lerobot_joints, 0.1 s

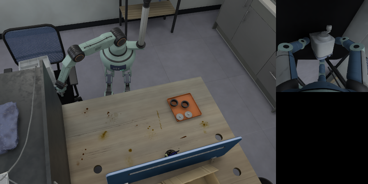R joints 57 75 76 144 -28 -37, 133 -542 509, -36 -23 -90, -90 -17 40, 68, tips 0 -46 146, 40 23 146, -29 17 146. Torso joints 166. Base. Camera 1373 5 2262, -56 9 -82, 6 100 6
{"j1.pos": 57.4, "j2.pos": 74.7, "j3.pos": 75.9, "j4.pos": 144.1, "j5.pos": -28.2, "j6.pos": -37.2, "grip.pos": 48, "thumb_x.pos": 0.0, "thumb_y.pos": -46.1, "thumb_z.pos": 146.4, "index_x.pos": 40.1, "index_y.pos": 22.8, "index_z.pos": 146.2, "middle_x.pos": -29.1, "middle_y.pos": 17.1, "middle_z.pos": 146.4, "t1.pos": 166.0, "forward.pos": 0.0, "left.pos": 0.0, "turn_left.pos": 0.0}

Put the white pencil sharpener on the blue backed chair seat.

{"j1.pos": 57.4, "j2.pos": 74.7, "j3.pos": 75.9, "j4.pos": 144.0, "j5.pos": -28.3, "j6.pos": -37.1, "grip.pos": 58, "thumb_x.pos": 0.0, "thumb_y.pos": -48.4, "thumb_z.pos": 146.3, "index_x.pos": 42.7, "index_y.pos": 24.9, "index_z.pos": 146.2, "middle_x.pos": -42.1, "middle_y.pos": 24.6, "middle_z.pos": 146.1, "t1.pos": 166.0, "forward.pos": 0.0, "left.pos": 0.0, "turn_left.pos": 0.0}
